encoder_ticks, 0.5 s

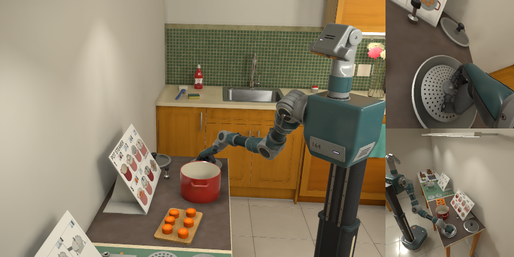R joints -27 30 89 51 49 -50 -37, -36 -760 -1, -1 0 -100, 43 -90 0, 18, tips 17 23 106, 17 68 107, 6 44 72, -10 40 64, -21 39 58. Torso joints 874. Base. Camera 1199 650 912, -59 -73 -34, -78 62 2
1745,2392,3056,2633,2604,1480,1623,18,17,23,106,17,68,107,6,44,72,-10,40,64,-21,39,58,874,0,0,2048

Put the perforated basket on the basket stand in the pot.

1722,2377,3067,2718,2593,1422,1670,3,18,38,101,20,53,101,6,44,67,-10,40,59,-21,39,54,874,0,0,2048
